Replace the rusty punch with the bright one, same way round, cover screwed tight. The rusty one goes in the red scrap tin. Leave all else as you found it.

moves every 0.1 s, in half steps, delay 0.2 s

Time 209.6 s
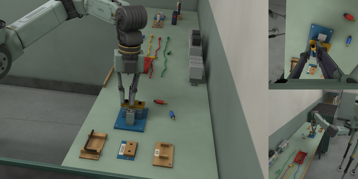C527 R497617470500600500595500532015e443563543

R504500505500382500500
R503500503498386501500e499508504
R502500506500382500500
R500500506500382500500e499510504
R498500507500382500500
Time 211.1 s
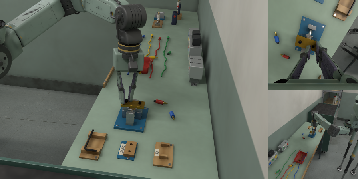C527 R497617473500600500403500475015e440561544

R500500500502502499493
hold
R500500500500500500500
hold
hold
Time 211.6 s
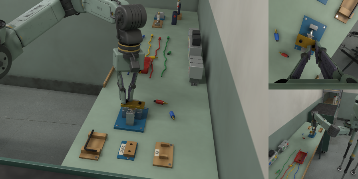C527 R497617473500600500403500474009e440561544

R500500500500500500497
R500500500500504500500
R502500501500540500500
R504498501500586500500
R506500500500610500500e518540503
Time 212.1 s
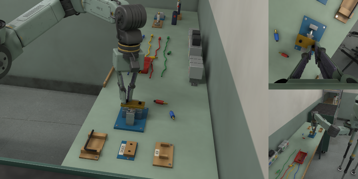C527 R497617473500600500402500479008e441563544

R506500498500614500500
R505500496500614500500e518536499
R505500496500616500500e516528498
R503500495500614500500e505500496
R503500495500616500500e505502496
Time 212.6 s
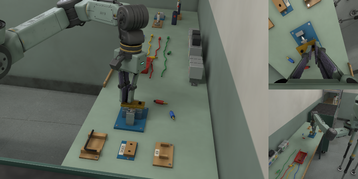C527 R498617473500600500431500572008e446573544

R500500494500616500500e503500497
R500500494500616500500e503498497
R498500494500618500500e506508498
R496500495498616501500e500498500
R496500495498616501500e498496501
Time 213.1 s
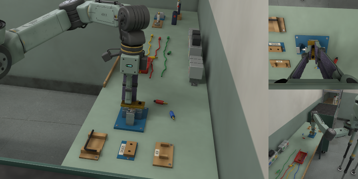C527 R498617471500600500533500594008e447573543

R495500497499616498500e496494501
R495500497500618500500e500500500
R493500498500616500500e502510501
R494500500500616500500e497500503
R494500502500616500500e497502503
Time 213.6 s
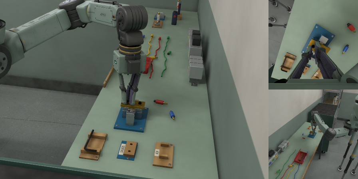C527 R497617470500600500599500515008e447573544

R495500504500618500500e493496504
R495500504500616500500e495500504
R495500505500614500500e495500504
R497500505500618500500e495498504
R498500507500618500500e497502503
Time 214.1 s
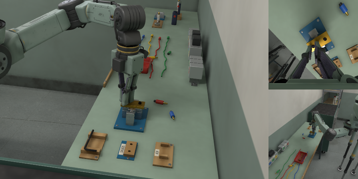C527 R496617471500600500559500419008e445573545

R500500506500614500500e494494502
R499500504500576500500
R501500502500530500500
hold
hold
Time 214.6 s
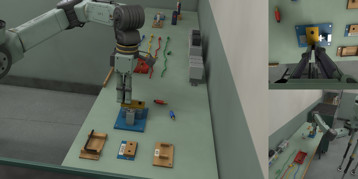C527 R495617472500600500474500403008e444573545

R500500500500500500507
hold
hold
hold
R499500498500482500500e496486499
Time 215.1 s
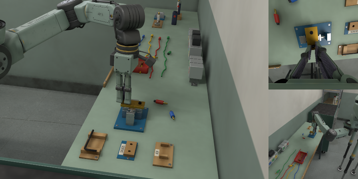C527 R495617472500600500474500404015e444573545

R499500496500438500500
R499500496500400500500e490462494
R500500494500386500500
R502498493500382500500e490456488
R505500495500386500500e500484492
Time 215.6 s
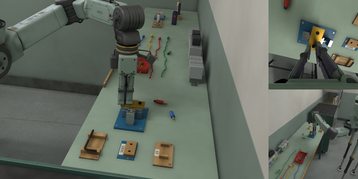C527 R495617471500600500537500407015e443566544

R505500496500382500500
R505500496498384501500e506506498
R506498498500382500500
R506500500500384500500e503498497
R507500502500382500500
